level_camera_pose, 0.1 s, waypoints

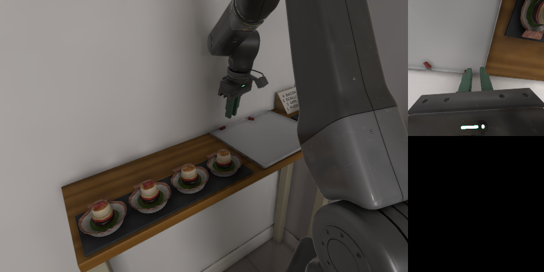R 70 343 748, -15 98 13, -68 -1 -73, 16. Base. Camera 443, -3 49 87, 100 6 0
R518586437485598513432499427016 B500500500

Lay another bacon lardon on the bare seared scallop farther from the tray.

R526586448487598512430500429016
